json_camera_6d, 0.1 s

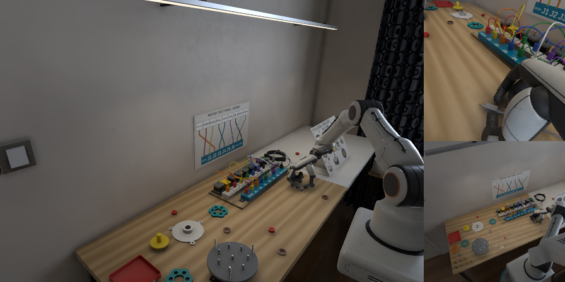R 474 256 1364, -4 99 -10, -100 -3 7, 12, tips 24 43 154, 25 91 157, 9 62 105, -14 57 94, -30 56 84. Base. Camera 717, 1 -94 -35
{"arm": {"position": [0.474, 0.256, 1.364], "rotation": [-0.067, -0.103, -0.992, -0.997, -0.033, 0.071], "gripper": 0.012, "thumb": [0.024, 0.043, 0.154], "index": [0.025, 0.091, 0.157], "middle": [0.009, 0.062, 0.105], "ring": [-0.014, 0.057, 0.094], "little": [-0.030, 0.056, 0.084]}, "base": [0.000, 0.000, 0.000]}

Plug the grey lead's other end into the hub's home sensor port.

{"arm": {"position": [0.474, 0.256, 1.364], "rotation": [-0.067, -0.103, -0.992, -0.997, -0.033, 0.071], "gripper": 0.005, "thumb": [0.024, 0.049, 0.154], "index": [0.025, 0.086, 0.157], "middle": [0.009, 0.062, 0.105], "ring": [-0.014, 0.058, 0.094], "little": [-0.030, 0.056, 0.084]}, "base": [0.000, 0.000, 0.000]}
